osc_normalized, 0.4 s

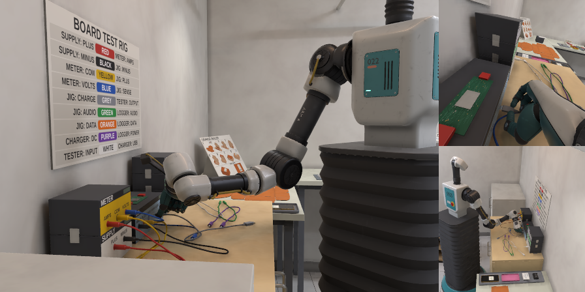R 405 -485 904, 23 -39 -89, -80 -60 6, 2, tips 18 34 107, 18 57 108, 7 45 64, -10 43 57, -22 42 51. Base. Camera 929 462 1198, -61 -79 -8, -79 62 -1

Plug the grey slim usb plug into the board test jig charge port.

[0.007, -0.018, -0.009, 0.001, 0.001, -0.014, 1.00, 0.005, 0.028, -0.015, 0.006, -0.025, -0.013, 0.000, 0.000, 0.000, 0.000, 0.000, 0.000, 0.000, 0.000, 0.000, 0.000, 0.000, 0.000]
